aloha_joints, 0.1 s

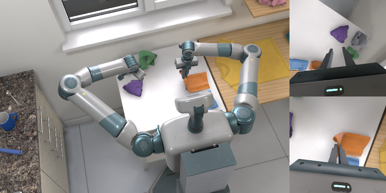R joints 83 33 -83 108 -94 91 76, 572 -112 875, 1 6 -100, -2 -100 -6, 7. L joints 122 43 -118 124 89 -60 24, 574 171 981, 31 -15 -94, 79 58 17, 40. Torso joints 636. Base. Camera -530 254 2536, 52 -5 -85, -22 -97 -8
[2.124, 0.749, -2.062, 2.161, 1.556, -1.054, 0.426, 0.31, 1.455, 0.571, -1.455, 1.884, -1.641, 1.589, 1.323, 0.06, 0.636, 0.000, 0.000, 0.000]

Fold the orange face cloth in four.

[2.124, 0.748, -2.063, 2.161, 1.555, -1.055, 0.427, 0.31, 1.414, 0.720, -1.399, 1.927, -1.603, 1.513, 1.212, 0.05, 0.636, 0.000, 0.000, 0.000]
